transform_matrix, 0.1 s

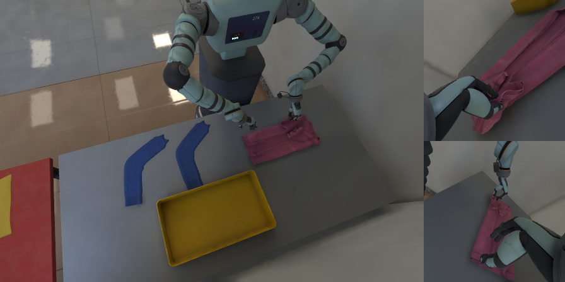R 421 -71 103, 0 0 -100, 26 97 0, 37, tips 13 15 104, 18 64 105, 3 65 105. L 417 214 47, 0 0 -100, -99 -14 0, 0, tips 14 -36 103, 19 -48 105, 3 -43 103. Base. Camera 790 -418 998, -36 16 -92, 31 95 4
right matrix: -0.965 0.261 -0.002 0.421 0.261 0.965 0.002 -0.071 0.002 0.002 -1.000 0.103; gripper: 0.037; thumb: 0.013 0.015 0.104; index: 0.018 0.064 0.105; middle: 0.003 0.065 0.105
left matrix: 0.142 -0.990 0.002 0.417 -0.990 -0.142 0.000 0.214 0.000 -0.002 -1.000 0.047; gripper: 0.000; thumb: 0.014 -0.036 0.103; index: 0.019 -0.048 0.105; middle: 0.003 -0.043 0.103
base: 0.000 0.000 0.000

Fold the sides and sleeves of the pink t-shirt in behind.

right matrix: -0.965 0.261 -0.001 0.421 0.261 0.965 0.002 -0.071 0.002 0.002 -1.000 0.103; middle: 0.003 0.064 0.105
left matrix: 0.133 -0.991 -0.011 0.420 -0.991 -0.133 -0.004 0.216 0.003 0.012 -1.000 0.058; thumb: 0.016 -0.062 0.089; index: 0.016 -0.027 0.095; middle: 0.004 -0.037 0.100
